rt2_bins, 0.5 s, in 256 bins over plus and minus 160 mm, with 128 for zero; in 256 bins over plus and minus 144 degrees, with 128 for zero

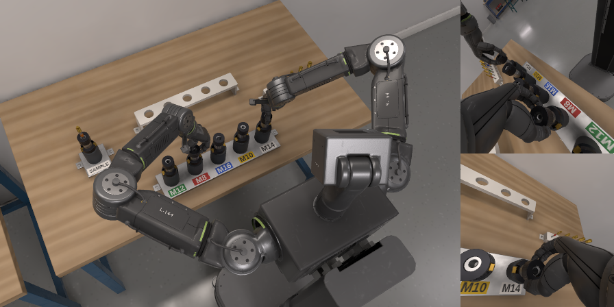R 465 -134 151, -26 15 -95, 84 -45 -30, 33, tips 12 15 104, 21 60 105, 6 61 105, -8 34 48, -18 34 44. L 463 133 152, 3 29 -96, 9 95 30, 33, tips 12 -16 105, 20 -61 106, 5 -61 105, -8 -35 48, -18 -35 43. Base. Camera -79 367 1284, 38 -26 -89, -48 -87 5

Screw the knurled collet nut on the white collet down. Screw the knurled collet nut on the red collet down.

0 127 127 128 128 128 99 199 128 128 128 128 128 128 127 126 128 128 129 127 128 129 127 127 129 128 128 128 82 198 128 128 128 128 128 128 128 128 128 128 127 127 128 128 128 128 128 128
